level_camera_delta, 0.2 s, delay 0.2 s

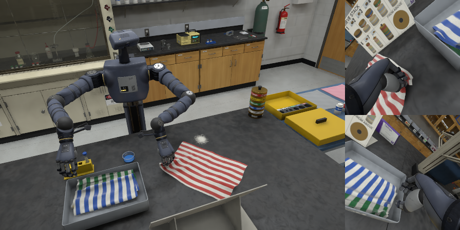R -492 737 742, 2 99 -10, 21 -10 -97, 29, tips 15 25 124, 21 69 126, 4 69 125, -12 69 122, -28 71 109. L -89 862 895, 0 100 1, -41 -1 91, 0, tips 14 -39 125, 21 -52 126, 3 -49 126, -13 -47 122, -28 -49 109. Base. Camera 899, -3 52 85, 100 5 0

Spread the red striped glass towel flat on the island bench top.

R500500500500500500501t500500500i500500500m500500501r500500500l500500500 L454504531500503500500t504476490i499513495m501508496r500500500l500500500 B500500500
